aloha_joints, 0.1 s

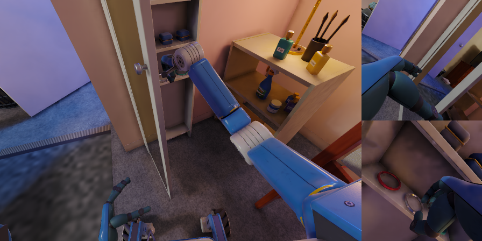R joints 54 12 -19 78 21 -68 13, 742 -2 545, 27 11 -96, 88 36 29, 12, tips 17 28 106, 18 66 108, 6 43 74. L joints -56 15 -20 130 -22 13 103, 299 122 399, 62 -77 -14, -78 -62 -3, 96, tips 15 12 123, 21 -106 124, 4 -106 125. Torso joints 141. Base. Head -5 48. Camera 130 -7 930, 67 -6 -74, -9 -100 0
[-0.984, 0.259, -0.356, 2.270, -0.378, 0.225, 1.805, 1.00, 0.015, 0.012, 0.123, 0.021, -0.106, 0.124, 0.004, -0.106, 0.125, 0.937, 0.203, -0.328, 1.360, 0.372, -1.186, 0.227, 0.12, 0.017, 0.028, 0.106, 0.018, 0.066, 0.108, 0.006, 0.043, 0.074, 0.141, 0.000, 0.000, 0.000, -0.089, 0.837]

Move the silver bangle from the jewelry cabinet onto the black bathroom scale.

[-0.983, 0.259, -0.355, 2.268, -0.378, 0.226, 1.805, 1.00, 0.015, 0.012, 0.123, 0.021, -0.106, 0.124, 0.004, -0.106, 0.125, 1.028, 0.219, -0.387, 1.209, 0.443, -1.171, 0.239, 0.13, 0.018, 0.028, 0.106, 0.018, 0.066, 0.108, 0.006, 0.043, 0.074, 0.141, 0.000, 0.000, 0.000, -0.086, 0.837]
